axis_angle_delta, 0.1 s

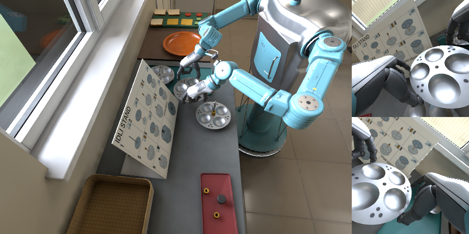R 565 13 118, 3 16 -99, 99 -17 1, 50, tips 12 -1 123, 20 94 125, 6 34 76. L 579 166 117, 0 -16 -99, -100 -1 0, 49, tips 13 -1 124, 22 -94 125, 6 -35 76. Base. Camera 780 745 810, -11 -59 -80, -97 23 -3

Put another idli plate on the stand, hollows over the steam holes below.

right position: 1.6 5.0 2.2; rotation: 0.25 -0.16 -0.95 1.5; gripper: 4.8; thumb: 0.4 0.0 0.0; index: 0.1 -0.1 0.0; middle: 0.0 0.0 0.0
left position: 2.0 4.4 2.2; rotation: -0.27 0.02 -0.96 2.1; gripper: 4.7; thumb: 0.3 0.0 0.0; index: 0.1 0.2 0.0; middle: 0.0 0.0 0.0
base: 0.0 0.0 0.0
